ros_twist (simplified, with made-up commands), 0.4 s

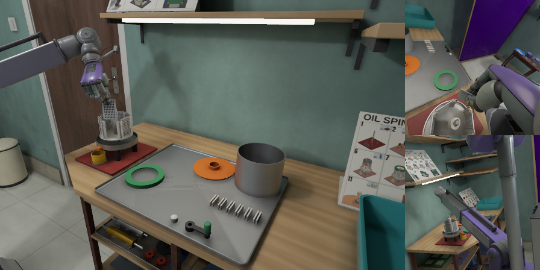R 606 -447 248, 22 -17 -96, -77 -63 -6, 0, tips 14 39 122, 21 52 120, 4 53 121, -9 31 78, -18 32 70. Base. Camera 111 -1205 484, 76 52 -39, 58 -82 3

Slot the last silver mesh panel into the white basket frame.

twist: {linear: {x: -0.001, y: 0.004, z: -0.005}, angular: {x: 0.09, y: -0.10, z: 0.00}}
gripper: {position: 0.000}
thumb: {thumb_x: 0.000, thumb_y: 0.000, thumb_z: 0.000}
index: {index_x: 0.000, index_y: 0.000, index_z: 0.000}
middle: {middle_x: 0.000, middle_y: 0.000, middle_z: 0.000}
ring: {ring_x: 0.000, ring_y: 0.000, ring_z: 0.000}
little: {little_x: 0.000, little_y: 0.000, little_z: 0.000}
cmd_vel: {linear: {x: 0.000, y: 0.000}, angular: {z: 0.000}}
